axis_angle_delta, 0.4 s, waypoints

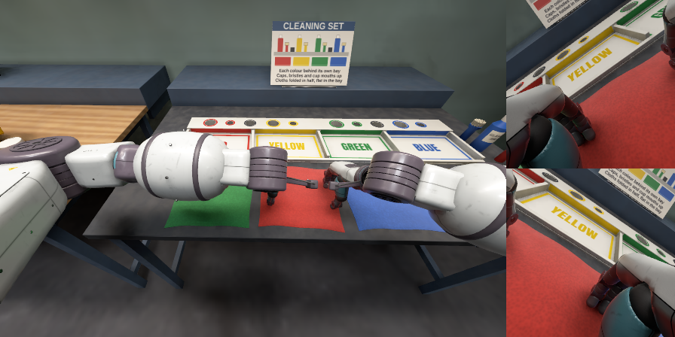R 593 -256 21, 2 -1 -100, 100 -8 2, 59, tips 22 18 153, 29 97 155, 6 98 154. L 606 -58 21, 1 0 -100, -100 8 -1, 57, tips 21 -19 153, 30 -94 154, 6 -97 154. Base. Head 0 46. Camera 239 0 502, 70 0 -72, 0 -100 0

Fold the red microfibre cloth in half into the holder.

right position: 0.1 -0.1 -0.3; rotation: -0.09 -0.99 0.05 0.3; gripper: 5.0; thumb: 0.0 0.8 0.0; index: 0.0 -0.5 0.0; middle: 0.0 -0.3 0.0
left position: 0.2 0.0 -0.3; rotation: 0.09 -0.99 0.12 0.5; gripper: 2.1; thumb: 0.1 -2.2 -0.3; index: 0.0 1.3 -0.2; middle: 0.0 1.1 -0.2
base: 0.0 0.0 0.0
head: 0.1 0.0
